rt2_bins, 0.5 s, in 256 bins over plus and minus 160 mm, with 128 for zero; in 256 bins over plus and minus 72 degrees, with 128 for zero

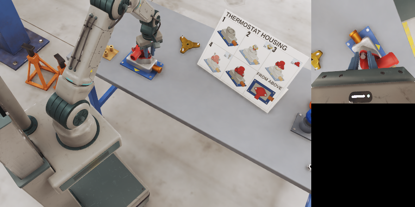R 548 131 110, 1 1 -100, -96 27 -1, 22. Base. Camera -93 -567 1144, 38 38 -84, 73 -68 2

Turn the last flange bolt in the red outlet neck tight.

0 130 129 128 127 128 226 203 128 128 128
